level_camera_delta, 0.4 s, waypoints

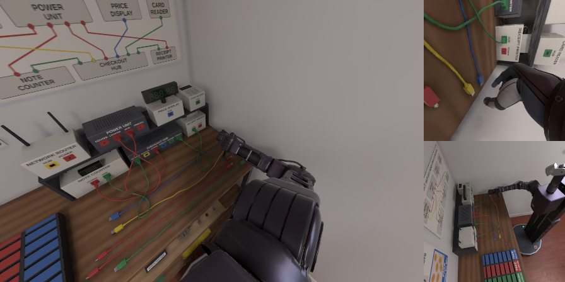R 80 555 557, 48 71 52, -73 0 68, 15, tips 13 20 104, 13 59 105, 5 37 62, -8 34 55, -18 33 50. Base. Head -52 45. Camera 623, 0 71 71, 100 0 0

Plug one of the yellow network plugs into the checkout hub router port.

R504557501500485500499t500500500i500500500m500500500r500500500l501500499 B500500500 E501500
